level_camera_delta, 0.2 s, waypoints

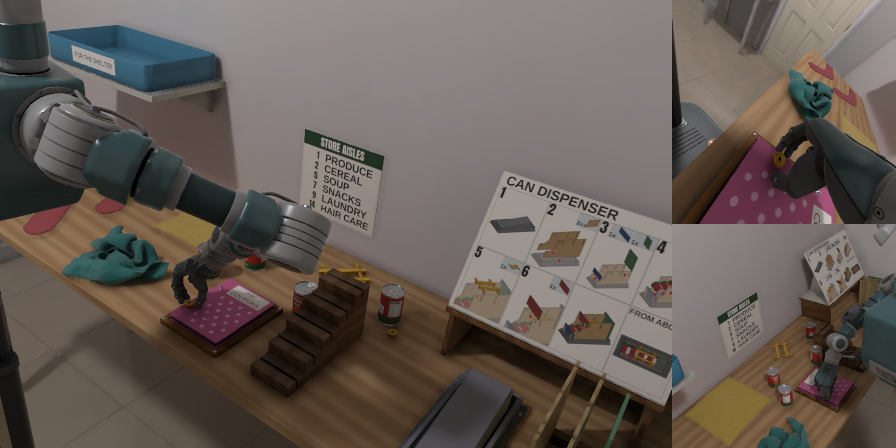R -252 813 1090, 0 100 0, -85 0 53, 28, tips 15 26 124, 24 69 126, 6 68 126, -10 40 66, -22 39 59. Base. Camera 861, 5 47 88, 100 -10 0

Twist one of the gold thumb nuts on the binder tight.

R499499501500453501499t500499500i500500500m500500500r500500500l500500500
